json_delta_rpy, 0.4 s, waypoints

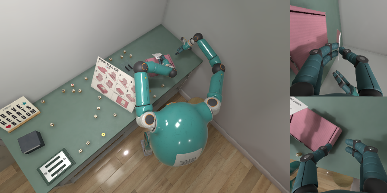R 669 -235 954, 17 38 -91, 65 -74 -18, 34, tips 0 -26 146, 12 25 146, -12 25 147. L 604 -45 985, 90 4 -44, 44 3 90, 0, tips 0 7 145, 12 -6 147, -12 -6 147. Base. Camera -178 430 2133, 37 -21 -91, -24 -96 12

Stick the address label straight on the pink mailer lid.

{"right": {"position": {"x": 19.2, "y": 80.0, "z": 9.5}, "rotation": {"roll": -9.1, "pitch": -1.0, "yaw": -13.4}, "thumb": {"thumb_x": 0.0, "thumb_y": -0.3, "thumb_z": 0.1}, "index": {"index_x": 0.0, "index_y": 0.6, "index_z": 0.6}, "middle": {"middle_x": 0.0, "middle_y": 0.1, "middle_z": 0.2}}, "left": {"position": {"x": 9.1, "y": -28.9, "z": -26.9}, "rotation": {"roll": 1.0, "pitch": -0.8, "yaw": 3.0}, "thumb": {"thumb_x": 0.0, "thumb_y": -6.2, "thumb_z": -2.7}, "index": {"index_x": 0.0, "index_y": 4.3, "index_z": -1.6}, "middle": {"middle_x": 0.0, "middle_y": 4.0, "middle_z": -2.2}}, "base": {"forward": 0.0, "left": 0.1, "turn_left": 0.0}}
